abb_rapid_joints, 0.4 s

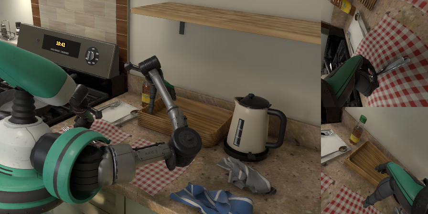R joints 95 39 -57 98 -121 97 -132, 585 -145 1076, 0 0 -100, 100 0 0, 96, tips 15 -12 123, 21 106 124, 4 106 125, -13 107 122, -28 104 102. L joints 127 39 -112 124 81 -90 76, 422 132 933, -26 33 -90, -96 -5 26, 0, tips 17 -36 107, 19 -52 109, 7 -44 67, -10 -42 60, -21 -40 54. Torso joints 201. Base. Camera -503 -729 1638, 80 42 -42, 48 -87 4
T_ROB_R: MoveAbsJ [94.6,38.9,-56.9,98.2,-121.2,96.9,-132.3], vmax, fine, tool0;
T_ROB_R: g_MoveTo 96.0;
T_ROB_R: Set_thumb [15.0,-12.0,123.1];
T_ROB_R: Set_index [21.1,105.6,124.2];
T_ROB_R: Set_middle [4.0,106.3,125.3];
T_ROB_R: Set_ring [-12.5,106.7,121.6];
T_ROB_R: Set_little [-28.2,104.4,102.2];
T_ROB_L: MoveAbsJ [127.2,38.9,-111.8,123.8,80.6,-89.6,76.2], vmax, fine, tool0;
T_ROB_L: g_MoveTo 0.0;
T_ROB_L: Set_thumb [17.4,-36.0,107.1];
T_ROB_L: Set_index [18.9,-52.3,108.7];
T_ROB_L: Set_middle [6.7,-43.8,67.3];
T_ROB_L: Set_ring [-10.2,-41.8,59.8];
T_ROB_L: Set_little [-21.5,-40.2,54.2];
Set_torso [201.4];
Set_base [0.0,0.0,0.0];

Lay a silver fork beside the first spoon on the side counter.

T_ROB_L: g_MoveTo 7.5;
T_ROB_L: Set_thumb [17.4,-28.9,107.0];
T_ROB_L: Set_index [18.0,-62.5,108.0];
T_ROB_L: Set_middle [6.7,-43.4,69.9];
T_ROB_L: Set_ring [-10.3,-40.3,62.3];
T_ROB_L: Set_little [-21.5,-39.7,55.7];
Set_base [-0.1,0.1,0.0];
